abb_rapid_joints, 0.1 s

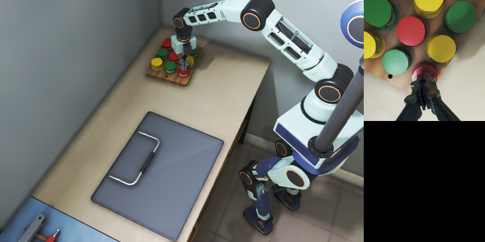R joints -21 58 -6 68 6 55 29, 624 191 849, 0 0 -100, -24 -97 0, 0. Torso joints 360. Base. Camera -281 912 2072, 45 -35 -82, -62 -79 0
MoveAbsJ [-20.9,57.6,-5.6,67.8,5.8,55.1,28.5], vmax, fine, tool0;
g_MoveTo 0.0;
Set_torso [360.1];
Set_base [0.0,0.0,0.0];

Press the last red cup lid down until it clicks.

MoveAbsJ [-20.8,59.6,-5.5,66.9,5.9,54.4,28.6], vmax, fine, tool0;
Set_torso [358.9];
Set_base [0.1,0.0,0.0];
